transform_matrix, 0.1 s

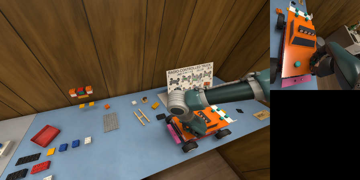R 382 -203 954, 1 -3 -100, -3 -100 3, 11, tips 15 32 124, 24 58 126, 7 58 126, -10 40 66, -21 39 60. Base. Camera 135 14 1398, 72 16 -67, 21 -98 0
matrix: 1.000 -0.028 0.006 0.382 -0.028 -0.999 -0.034 -0.203 0.007 0.033 -0.999 0.954; gripper: 0.011; thumb: 0.015 0.032 0.124; index: 0.024 0.058 0.126; middle: 0.007 0.058 0.126; ring: -0.010 0.040 0.066; little: -0.021 0.039 0.060
base: 0.000 0.000 0.000

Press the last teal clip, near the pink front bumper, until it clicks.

matrix: 1.000 -0.028 0.006 0.383 -0.027 -0.999 -0.034 -0.202 0.007 0.034 -0.999 0.954; gripper: 0.000; thumb: 0.016 0.044 0.121; index: 0.023 0.052 0.124; middle: 0.006 0.056 0.124; ring: -0.010 0.040 0.063; little: -0.021 0.039 0.057
